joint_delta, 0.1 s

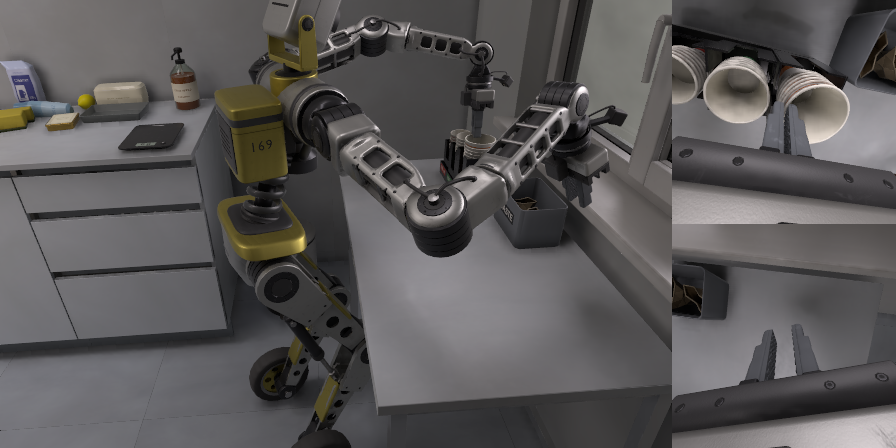R joints 6 80 17 108 -100 91 15, 418 -461 993, 42 0 -91, 0 -100 0, 20. L joints 106 1 -122 48 -47 77 17, 562 18 933, -5 -14 -99, -33 -93 15, 3. Torso joints 354. Base. Camera -296 -1024 1431, 33 79 -51, 92 -40 -4

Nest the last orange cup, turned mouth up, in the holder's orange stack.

L499502500502499498500515 B500500500
